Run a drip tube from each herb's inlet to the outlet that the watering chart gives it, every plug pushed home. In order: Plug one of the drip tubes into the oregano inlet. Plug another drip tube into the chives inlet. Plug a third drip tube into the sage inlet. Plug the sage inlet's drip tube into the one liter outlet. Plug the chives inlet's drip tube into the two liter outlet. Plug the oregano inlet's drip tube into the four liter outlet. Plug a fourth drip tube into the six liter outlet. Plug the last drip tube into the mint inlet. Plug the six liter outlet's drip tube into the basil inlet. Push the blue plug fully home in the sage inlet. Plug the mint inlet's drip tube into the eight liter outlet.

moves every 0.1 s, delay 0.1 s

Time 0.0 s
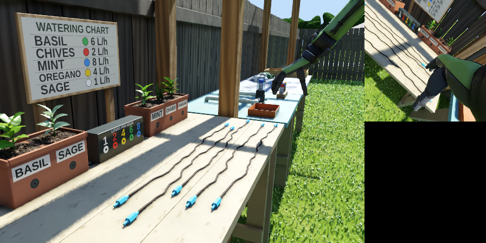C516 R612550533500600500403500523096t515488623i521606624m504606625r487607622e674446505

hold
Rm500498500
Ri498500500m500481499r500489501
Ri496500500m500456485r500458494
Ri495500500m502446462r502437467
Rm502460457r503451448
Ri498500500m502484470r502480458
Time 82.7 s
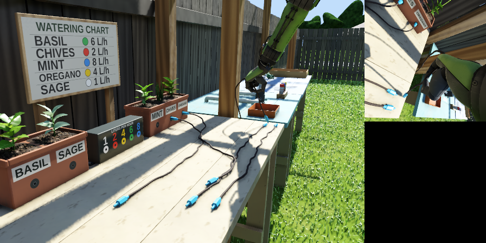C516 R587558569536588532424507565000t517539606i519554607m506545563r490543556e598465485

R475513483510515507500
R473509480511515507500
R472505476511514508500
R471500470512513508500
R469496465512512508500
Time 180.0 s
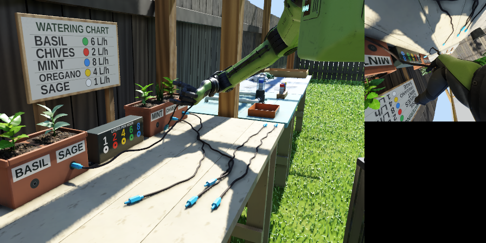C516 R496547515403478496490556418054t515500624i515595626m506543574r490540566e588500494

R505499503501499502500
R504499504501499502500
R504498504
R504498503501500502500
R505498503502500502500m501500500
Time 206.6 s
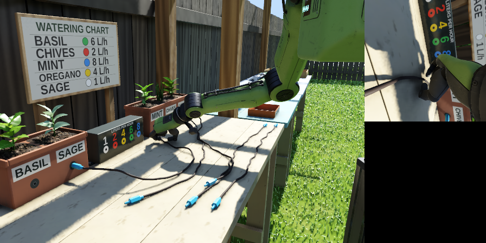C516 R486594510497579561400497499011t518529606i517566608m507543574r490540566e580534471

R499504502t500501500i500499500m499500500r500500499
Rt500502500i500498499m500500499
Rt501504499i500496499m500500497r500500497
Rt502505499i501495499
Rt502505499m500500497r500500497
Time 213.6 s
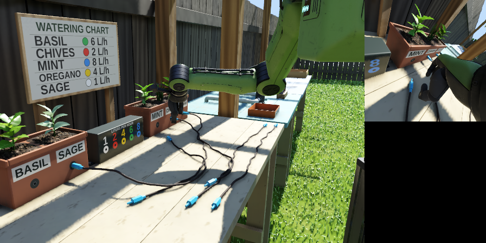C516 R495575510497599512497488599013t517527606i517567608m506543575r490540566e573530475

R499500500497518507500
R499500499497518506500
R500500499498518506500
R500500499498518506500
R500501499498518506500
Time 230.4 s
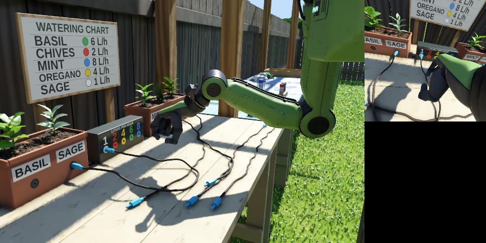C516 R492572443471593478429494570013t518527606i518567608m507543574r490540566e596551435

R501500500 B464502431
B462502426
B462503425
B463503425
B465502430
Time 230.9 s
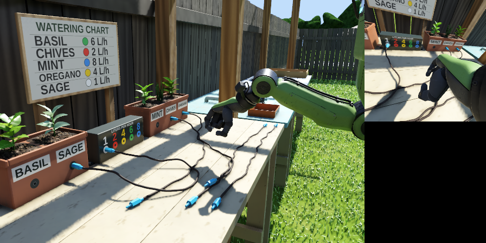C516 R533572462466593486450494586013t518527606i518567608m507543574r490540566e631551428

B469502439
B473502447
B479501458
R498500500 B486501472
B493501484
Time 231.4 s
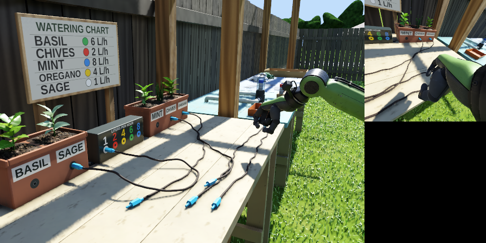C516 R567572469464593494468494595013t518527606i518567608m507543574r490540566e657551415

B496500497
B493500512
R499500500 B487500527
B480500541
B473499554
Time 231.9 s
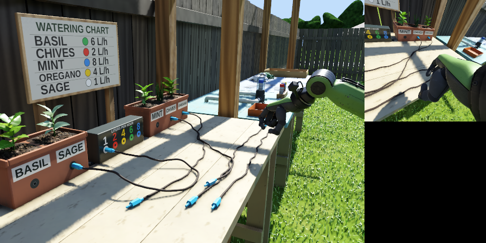C516 R571572466464593493468494595013t518527606i518567608m507543574r490540566e660551413

R500499499 B468498567
B465498576
R499500499 B462497579
R500500499500500500500 B461497581
B461497581
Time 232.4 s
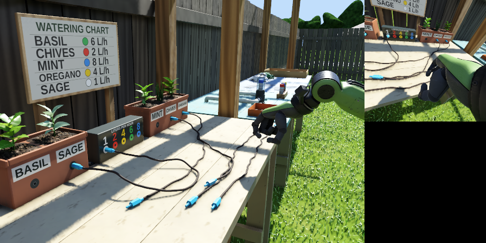C516 R562572441466593485447494585013t518527606i518567608m507543574r490540566e660551409

B463497577
B466497570
B471498561
R499501501 B476498549
B482499536
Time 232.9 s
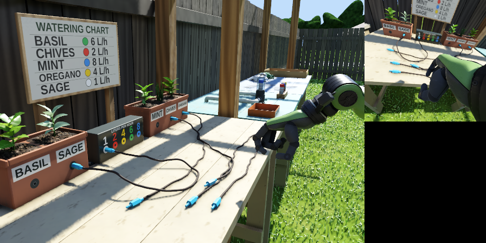C516 R559572411471593477427494568013t518527606i518567608m507543574r490540566e662551406

B489499521
R500500501 B497499507
B507499500
B519499500
B531499502
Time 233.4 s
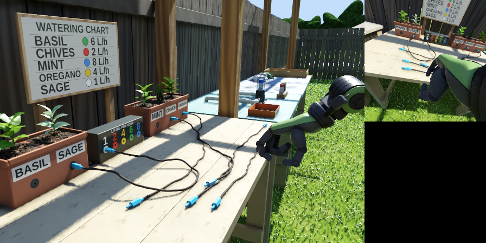C516 R559572403473593475422494563013t518527606i518567608m507543574r490540566e661551405

B542499505
B551500506
B559500508
B564500507
B567500507
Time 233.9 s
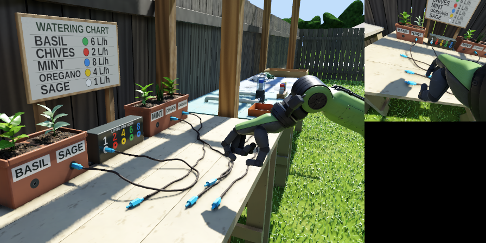C516 R535572403473593475422494562013t518527606i518567608m507543574r490540566e638551406

B568500508
B566500508
B563500507
B557500506
B549500506
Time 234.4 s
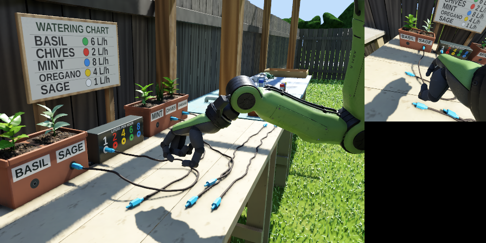C516 R498572401474593474420494560013t518527606i518567608m507543574r490540566e601551407

B539500505
B528500504
B517500502
hold
hold
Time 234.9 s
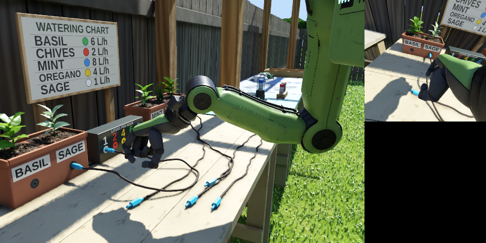C516 R478572400475593474419495559013t518527606i518567608m507543574r490540566e582551408

hold
hold
hold
hold
hold
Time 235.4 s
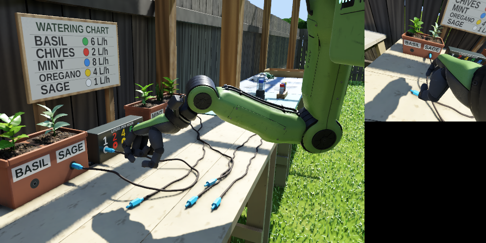C516 R479572400474593474419494559013t518527606i518567608m507543574r490540566e582551408

hold
R500501500
R500507500e500507500
R500516500e500516500
R500521500e500522500
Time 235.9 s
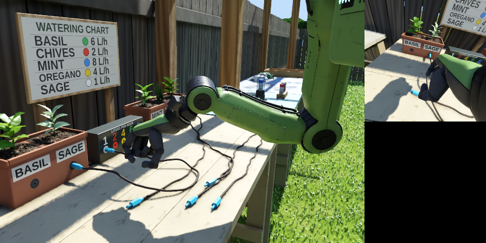C516 R479573400474593474419494559013t518527606i518567608m507543574r490540566e582552408

R500519500e499521500
R500513499e499515500
R500506499
hold
R500500500
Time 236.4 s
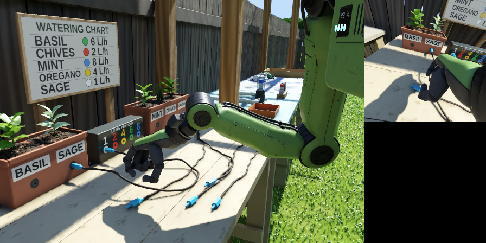C516 R479581400474593474419494559013t518527606i518567608m507543574r490540566e582561408

hold
hold
R498513498499500498500
R497525495498500496500
R497528495498500496500
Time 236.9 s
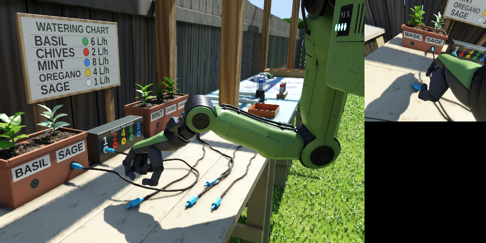C516 R478585399476593473419496559013t518527606i518567608m507543574r490540566e581560407

R498524496498500497500
R500520498499500498500
R500516499t500503500i500497500
R500511500500500499500t500505499i500496499m500500499r500500499
R500506500t500502500i500498500m499500500r500499500
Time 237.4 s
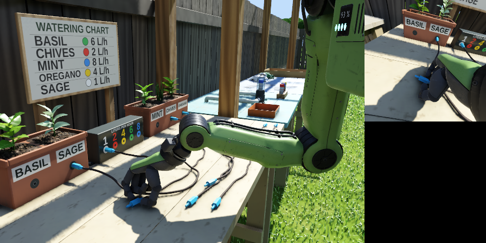C516 R478596398480594471419501559011t518529606i518566608m507543574r490540566e581561403

R500502500t500504498i501496498m500500499r500500499
Rt500507497i501493497m500500497r500500497
Rt501510496i502490496
Rt501513495i502488495m500500497r500500497
R501499499t501508497i501492497m500500497r500500497
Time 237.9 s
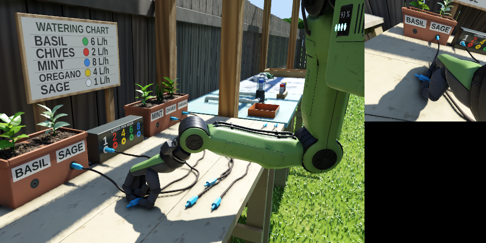C516 R478597398480594471419502559002t518535604i519560605m506544571r490540563e581561403

R504491495500500498500t501506498i501494498m500500497
R508481491500499495500t501505498i501494498m500500497r500500497
R516470485500497493500t500506498i501493498m500500497r500501498
R525465481500496491500t500507497i501492497
R535467481500495488500t501508496i502491496m500501498r500501499
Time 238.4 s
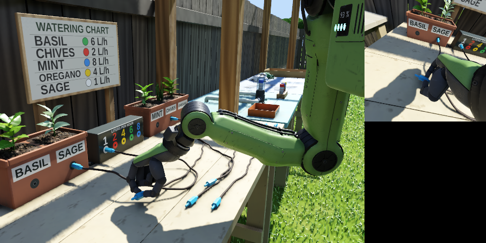C516 R483587394488595470418508557001t518536605i518559607m506544566r490541559e580562401

R541471484501494486500t501509496i502490495m500501500
R546479491502494484500t501510495r500501500
R548486501505494483500t501511495i502489494m500500501r500500501
R542495519509496485500i502488493
R531502536513498488500t502512494
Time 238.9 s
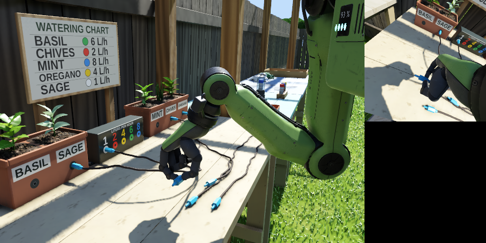C516 R507576390515596475417526550001t518536606i519559608m506545566r490542559e582562397

R519502548515502492500i502487492
R509497553516505497500t502513493
R502491553516508501500i503486492m500500499r500501499
R498485551515510504500t501511494i502488493m500500498r500501498
R494480547513511507500m500500497r500501498
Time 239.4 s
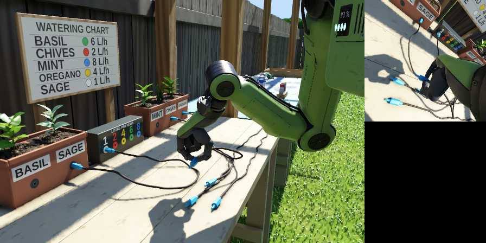C516 R514574416521598500424517563000t518536606i518559608m507544566r490542559e585555421

R491479542511513509500r500501498
R489480536508514510500
R487482529506515511500
R486486524503515511500
R485490521501516511500
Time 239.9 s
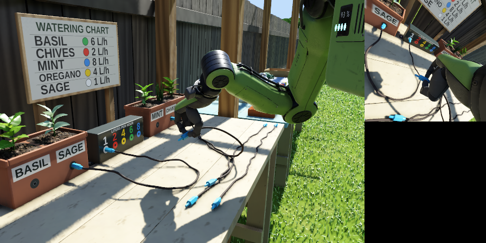C516 R508564436506599511441494581000t518536606i518559608m507544563r490543556e582543442

R484494519499516511500
R483497518498517510500
R483501517497517509500m500501499
R482504516496517508500t501512493i503487492
R482506515496517507500t501515492i503485491
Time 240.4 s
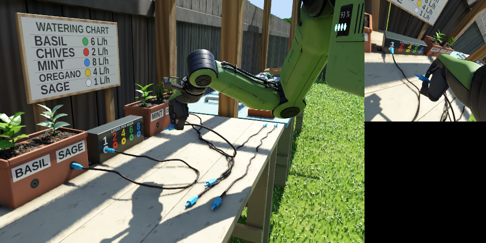C516 R499563445492599509467489594001t518536606i518559608m507545563r490543556e576541445

R481507515495517507500t501512493i503487492r500500499
R480509515495517507500t501515492i501485491
R480511514494517506500t502517490i500483489
R480513513494518505500t503519487i498482487
R479515512493518505500t504521486i504479484
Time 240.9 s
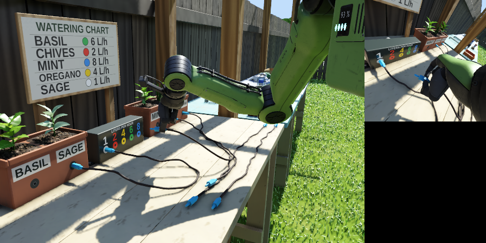C516 R487568453481598502503498600001t517537606i518559608m506545562r490543555e566543441

R477517512493517505500t504523484i505477483
R475519512493517505500i505477482
R474521513493516505500
R473523514494515505500
R476523514495511504500
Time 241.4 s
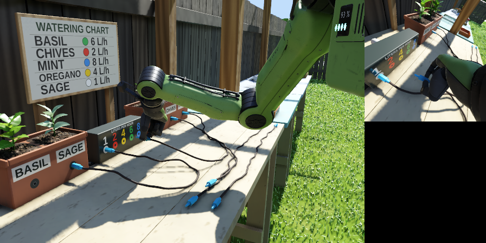C516 R474578459473596497533512594001t517537606i519559608m506545562r490543555e553545435

R481520512496507502500
R489511507
R497503502
Rt504522485i505478483
Rt503518489i504482487m500500499
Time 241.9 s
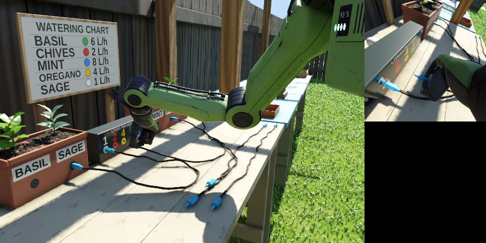C516 R467585463470595494541518590001t517537606i519559608m506545562r490543555e544544432

Rt502514492i503485490r500501499
Rt502510494i502488493
R499500501
R497501502498501497500t502511494m500500501r500499501
R494501503496501494500
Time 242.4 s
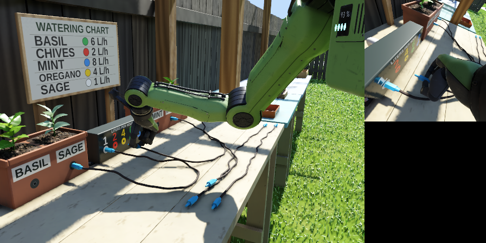C516 R467585463470595494541518590001t517536606i518559608m507545561r490544555e544544432

R490502503495501493500
R488503504494501493500
R487503504495501495500
R487503505496501497500
R489502505497501499500
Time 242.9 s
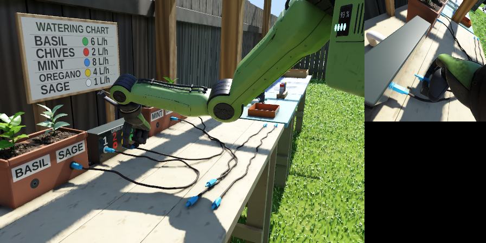C516 R462587465481597486544522587001t517536606i518559608m506545562r490543556e533539430

R491500504498501500500i503488492
R495500502
hold
hold
hold
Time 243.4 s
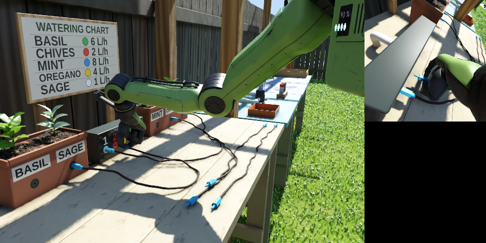C516 R458587466481597483545524586001t518536606i522559608m506545562r490543556e527535429

hold
R501500500499502499500
R501499500499504498500
R497499501498503499500
R493500503
R492500503499500501500
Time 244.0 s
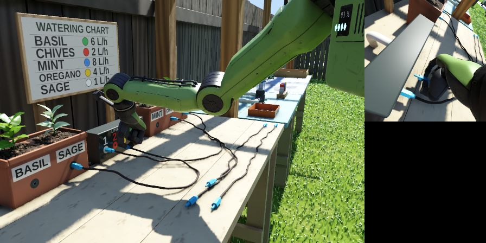C516 R458587467482597482549525584001t518536606i522559608m506545562r490543556e525534429

R493500503499500501500
R494499503
R496499502499500500500
R496499502t503512493i499487492
R496499501500500501500t504515491i500485490
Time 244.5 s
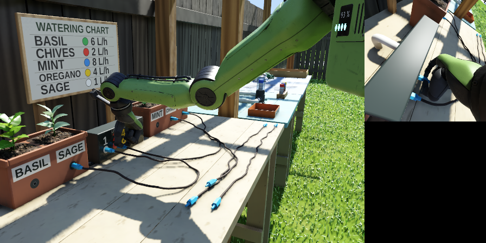C516 R455587468481596480549527583001t517536606i522559608m506545562r490543556e521530429

R496499502t505517489i502483488
R496500502499501500500t505520488i504481487
R496500503t505522486i505480485
R497501502500500500500t505524484i505478483
hold
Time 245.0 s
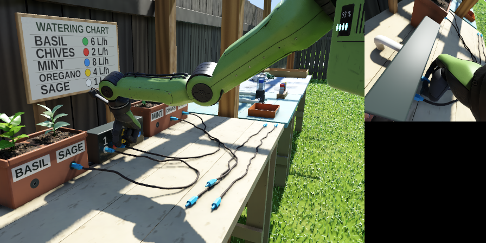C516 R454587469480596479549528582001t517536606i519559608m506545562r490543556e519528429

Rt506524484
R498500502500500500500
hold
Rt505519489i504482488
R498500501t501507497i501493497
R499501501t500499500i500501500
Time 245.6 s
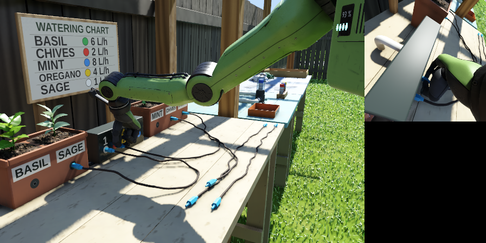C516 R453587469480596479549528583001t517536606i518559608m506545562r490543556e519528429

Rt500498500i500502500
Rt501496500i500503499
Rt500496502i500503500
R501500499501500501500t500498500
R503502499504499503500t501498500i500502500m500499505r500498504
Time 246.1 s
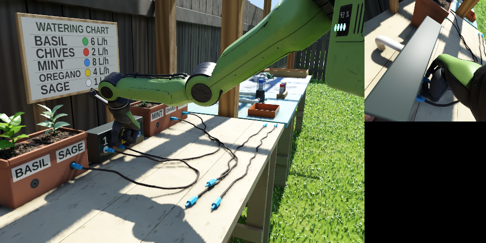C516 R453587469480596479549529583006t517533606i518562608m506545562r490543556e519528429

R507504499507498506500t501504500i500495500m500498512r500497511
R509504497508497507500
R509503494507497507500i500495500
R506502495504498505500t500499499i500499499r500500501
Rt500502498i501496498m500500499r500500499
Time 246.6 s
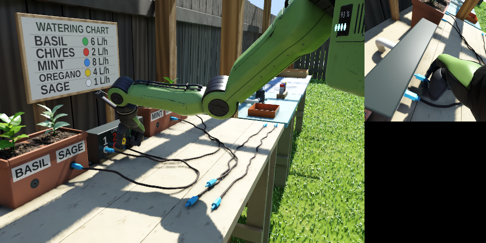C516 R456589468471595488543524587001t518535607i518559609m507543574r490540566e531538430

R497500500t500504497i501494497m500500497r500500497
R496500501t500506497i501493497m500500497r500500497
R497499501t501505498m500500497r500500497
Rt501505498i501494497m500500497r500500497
Rm500500497r500500497
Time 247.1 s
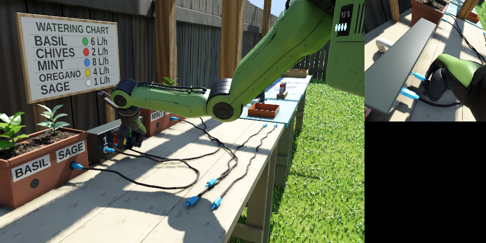C516 R456589468469594489542524588000t517537605i519556607m507543571r490540563e532539430

R497499500t501505498m500500497r500500497
Rm500500497r500501497
R497498500m500500497r500501497
R496497501m500500497
R494497502500500500500
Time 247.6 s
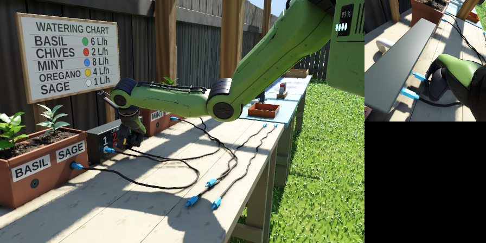C516 R456589468469594489542524587000t517537605i519556607m507543566r490541558e532538430

R493497502499500500500m500501498r500501499
R491496502
R490496502499499501500
R489496502t502505498m500501500r500501499
R489497502
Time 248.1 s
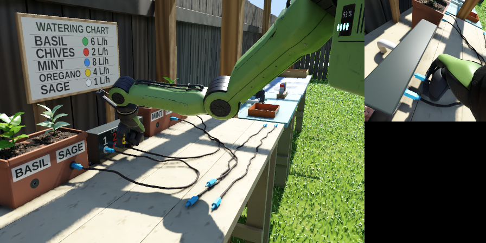C516 R455588468469594488542525587000t516537605i519556608m507544563r490542556e530537429

R491497501
R491496501
Ri502492496
hold
R492497501
R495498501t502501499i500496497m500499502r500499502
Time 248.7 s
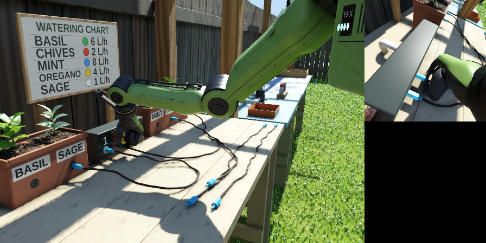C516 R454588468469594487543526587000t516538605i519557608m507545563r490543556e528536429

R498500500501500500500t501495501i499503499m500499506r500499505
Rt501490503i499508500m499499510r500499507
Rt501489503i499509500m500499508r500500507
R500499501t500493501i499507500m500500505r500499505
R503498500t500497499m500500502r500499503
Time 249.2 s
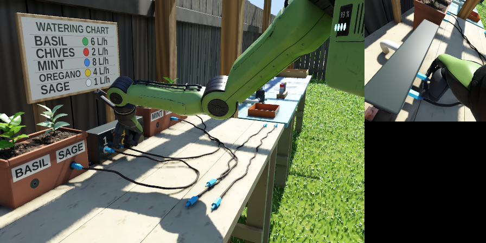C516 R453588468469594488542526587010t517529607i518565608m506543572r490541563e529537429

R509492498503498500500i500501500r500499502
R517484494506495501500i500499500
R527478489509491502500
R533476486511488503500
R535479484511486503500
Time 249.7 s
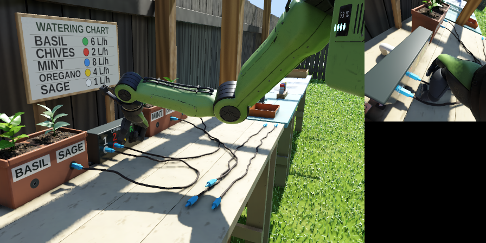C516 R460582466468595493536519591014t517527606i517568607m506543574r490540566e539541432

R534483482510484503500
R533488480510483502500
R534491480509482501500
R534494479508482500500
R533496479507481499500
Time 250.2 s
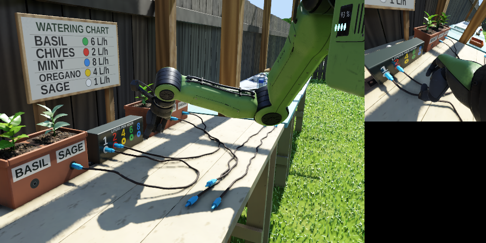C516 R479573457464593501507501600014t517527606i517567607m506543574r490540566e566544441

R533498478506481498500
R533500477505481497500
R533502477504481496500
R533503477503481495500
R532505476502481494500
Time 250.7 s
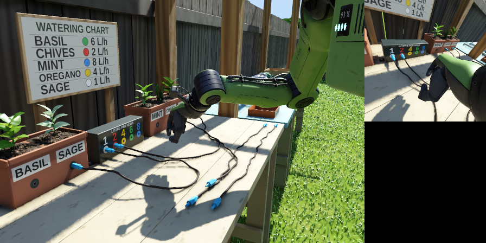C516 R496572446468595500473491596014t517527606i517567607m506543574r490540566e588533451

R532507476501481493500
R532510476500481492500
R532512477498482492500
R531514477496483492500
R530515478495485492500
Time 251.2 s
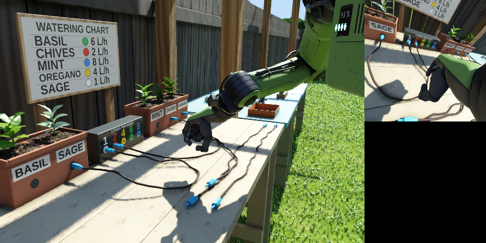C516 R514575434481598492441495581014t517527606i517567607m506543574r490540566e597515461

R527517482494488493500
R522516486494492495500
R513511492496496497500
hold
hold
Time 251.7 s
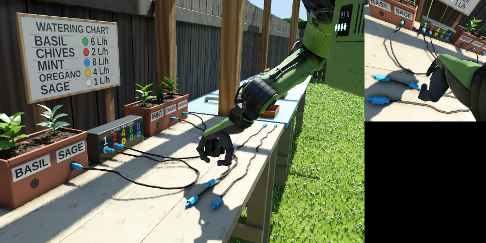C516 R526583425493598481427508568014t517527606i517567607m506543574r490540566e601508463

hold
hold
R500506497497498501500
R499511493494496502500
R498515492492495503500
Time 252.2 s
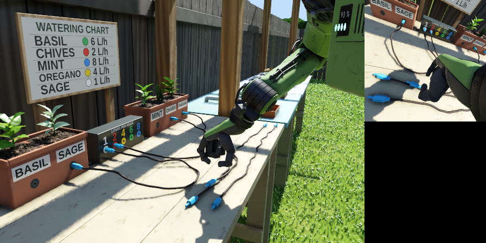C516 R526584425493598479426509567014t517527606i517567607m506543574r490540566e601508463

R498517493492495504500
R498517495493497504500
R499516496495498504500
R499514498496498503500
R500511499497499503500t500503500i500497500
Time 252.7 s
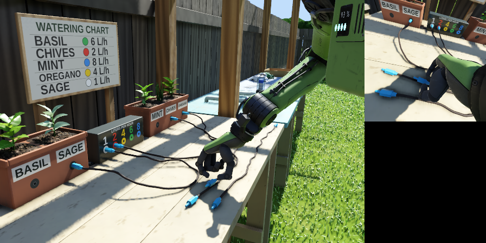C516 R525592421489594467421512560014t517527606i517567607m506543574r490540566e608513457

R499508499t501505499i501496499m500500499r500500499
R499506500499500501500t500503500i500497500m500501500r500500499
R500503500t501505498i501495498m500500499r500500499
Rt501511495i502489495m500500497r500500497
Rt501513494i502488494
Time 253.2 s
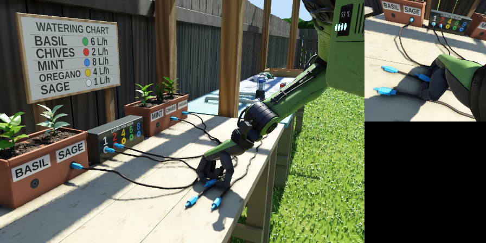C516 R525596421486592464420511559007t518531606i518563607m506544573r490540565e611517454

Rt499495502i499503502m500500502r500500501
Rt500503500i501495499m500500502r500500501
Rt502512495i503486493m500500499r500501499
Rt503521488i504480487m500500497r500500497
R499498500500501500500i504482488m500500497r500500497
